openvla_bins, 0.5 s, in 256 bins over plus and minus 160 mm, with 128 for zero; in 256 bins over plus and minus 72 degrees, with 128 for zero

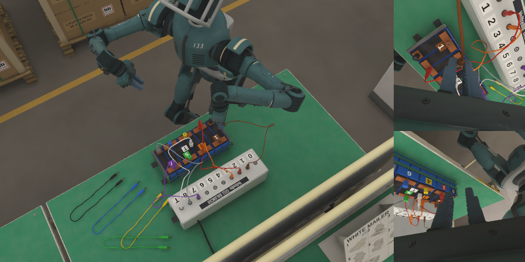R -250 -206 1628, 56 40 72, 4 -88 46, 20. L 103 -28 1508, 10 56 82, -23 82 -53, 10. Base. Camera 1617, -4 -46 -88

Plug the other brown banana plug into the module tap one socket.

128 128 128 128 128 128 47 131 151 205 123 175 111 1 128 128 128
